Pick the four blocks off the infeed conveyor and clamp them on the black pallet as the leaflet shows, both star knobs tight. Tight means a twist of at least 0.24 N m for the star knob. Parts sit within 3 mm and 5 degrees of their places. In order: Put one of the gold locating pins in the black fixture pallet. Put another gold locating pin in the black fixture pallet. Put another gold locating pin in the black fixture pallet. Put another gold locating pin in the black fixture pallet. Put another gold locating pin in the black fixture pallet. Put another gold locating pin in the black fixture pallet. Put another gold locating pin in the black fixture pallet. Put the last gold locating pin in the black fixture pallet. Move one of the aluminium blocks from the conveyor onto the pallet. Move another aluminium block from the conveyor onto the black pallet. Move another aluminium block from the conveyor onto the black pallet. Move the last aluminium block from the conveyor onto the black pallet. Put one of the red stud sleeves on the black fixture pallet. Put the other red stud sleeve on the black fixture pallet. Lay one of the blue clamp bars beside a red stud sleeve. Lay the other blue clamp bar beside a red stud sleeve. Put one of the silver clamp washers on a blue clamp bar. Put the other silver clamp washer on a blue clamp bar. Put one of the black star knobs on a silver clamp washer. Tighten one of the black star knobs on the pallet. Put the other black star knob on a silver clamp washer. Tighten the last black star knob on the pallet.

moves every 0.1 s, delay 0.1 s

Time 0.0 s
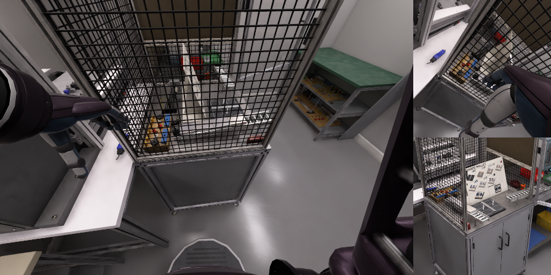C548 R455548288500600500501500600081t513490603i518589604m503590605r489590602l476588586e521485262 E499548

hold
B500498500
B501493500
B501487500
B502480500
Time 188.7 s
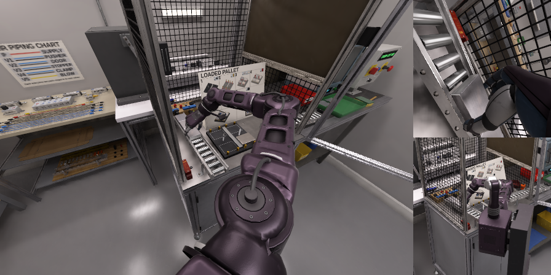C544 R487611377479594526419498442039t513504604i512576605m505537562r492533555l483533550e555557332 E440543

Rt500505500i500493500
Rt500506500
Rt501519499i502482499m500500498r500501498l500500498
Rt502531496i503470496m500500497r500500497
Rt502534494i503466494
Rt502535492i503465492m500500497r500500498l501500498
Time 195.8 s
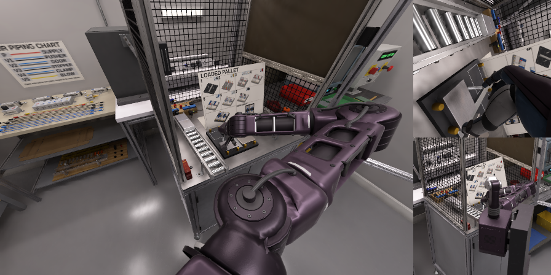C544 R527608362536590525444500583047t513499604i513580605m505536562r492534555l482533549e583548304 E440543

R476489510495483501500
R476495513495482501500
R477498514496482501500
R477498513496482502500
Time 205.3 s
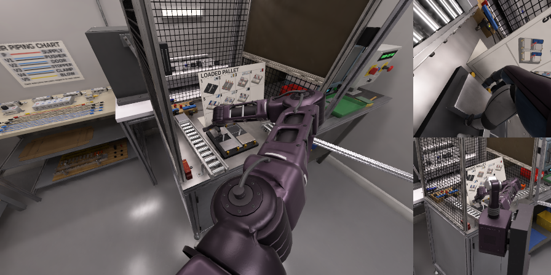C544 R520621388526596507476499597038t514507604i514576605m505538552r492535547l482535543e565551325 E440543

R500500499t501496500i501504500
Rt500489499i500508500m500499502r500500501l500500501
Rt499491500i499507500m500499506r500500503l500499503
Rt498495500i498501500m500498506r500499503
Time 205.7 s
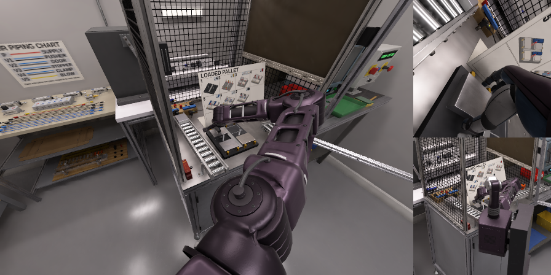C544 R520621388526596508476499597048t515500604i514583605m505538554r492535548l482535544e565551325 E440543

Rt499500500i499495500m500499506r500499505l501499504
Rt498501500m500500504r500499504l500500503
Rt498501500m500500503r500500504
R499499500t499501500r500500502l500500501
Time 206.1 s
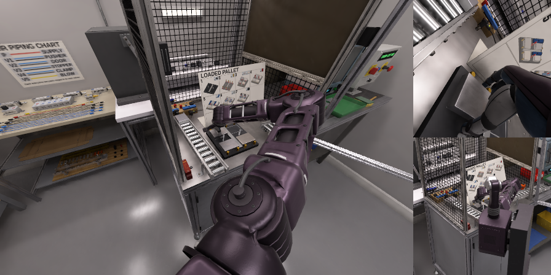C544 R520621388526596508476499597047t513498604i513580605m505536561r492534554l482534548e565551325 E440543

R499498500m500500501r500500502l500500501
R499491498
R497478496
R493465492500499500500l501499501
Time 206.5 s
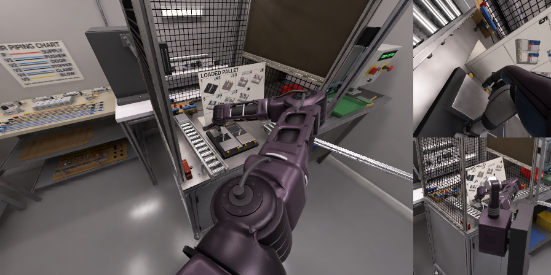C544 R520619387526596508476499597047t513499604i513580605m505536562r492534556l482534549e565551325 E440543

R489456488500497500500e508497493
R485461488501492499500
R483476493502487498500
R483490497502483498500
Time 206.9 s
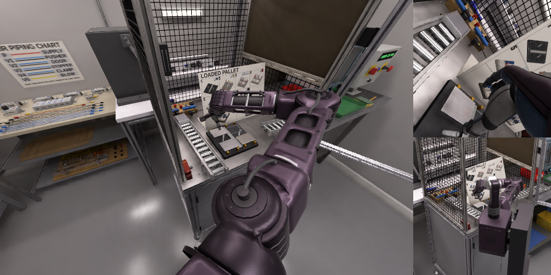C544 R514602384526596512465497593047t513499604i513580605m505536562r492534556l482533550e568549322 E440543

R484496499502482498500
R486498500503482498500
R486499500503481498500
R487500499503481499500
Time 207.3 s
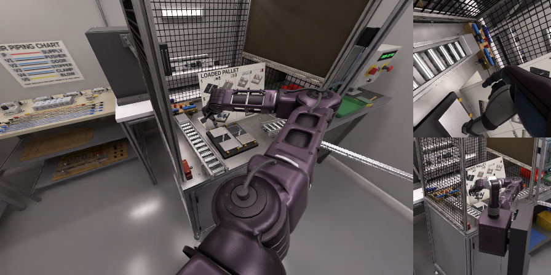C544 R508601384524595522443496582047t513499604i513580605m505536562r492534556l482533550e568549322 E440543

R487500499503482499500
R487499500502482498500
R487499500502482498500
R487499500503482499500
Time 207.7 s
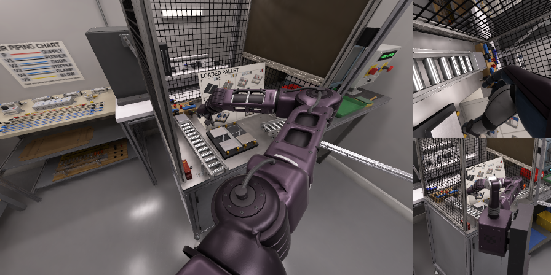C544 R502601385520593531422495563047t513499604i513580605m505536562r492534556l482533550e568548322 E440543

R487499500503481499500
R487499500503481498500
R487499500503482498500e496505504
R488499500502482498500
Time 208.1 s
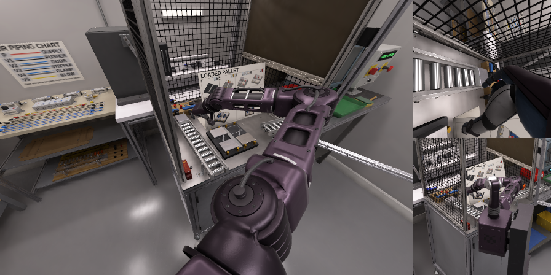C544 R497600386512591540408495538047t513499604i513580605m505536562r492534556l482533550e567548323 E440543

R487499500502482498500
R487499500503482498500
R487499500503481498500
R487499501503481498500
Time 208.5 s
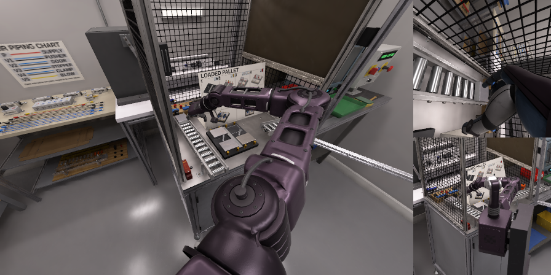C544 R491600386502589545400498508047t513499604i513580605m505536562r492534556l482533550e564550326 E440543

R486500501503482498500
R484501505503482498500
R481503512502482498500
R477506520502485499500
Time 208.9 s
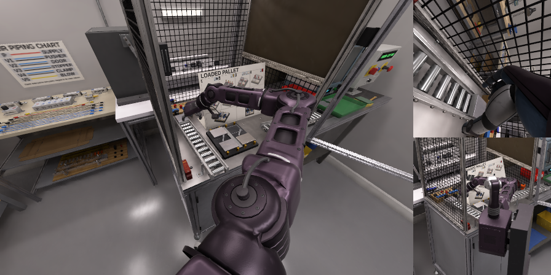C544 R485600389493588548401500484047t513499604i513580605m505536562r492534556l482533550e560553329 E440543

R475509529502491499500
R476511535
R477511537
R480510532501500500500
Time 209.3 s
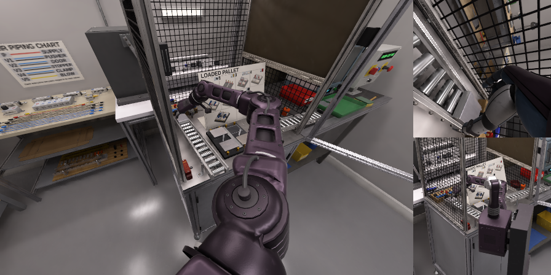C544 R474605404488587547404501472047t513499604i513580605m505536562r492534556l482533550e540561339 E440543

R484508525
R490505516
hold
hold
